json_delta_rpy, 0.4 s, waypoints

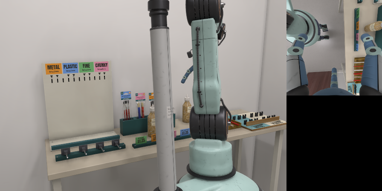R 224 -152 1236, 3 31 -95, 79 -59 -17, 142, tips 0 -82 147, 71 41 147, -71 41 147. Base. Camera -608 554 1410, 87 -44 -20, -46 -89 -1

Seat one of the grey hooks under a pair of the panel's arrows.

{"arm": {"position": {"x": 9.2, "y": -7.3, "z": -63.0}, "rotation": {"roll": -11.6, "pitch": 14.2, "yaw": 34.0}, "index": {"index_x": -0.1, "index_y": 0.0, "index_z": 0.0}, "middle": {"middle_x": 0.1, "middle_y": 0.0, "middle_z": 0.0}}, "base": {"forward": 0.0, "left": 0.1, "turn_left": 0.0}}
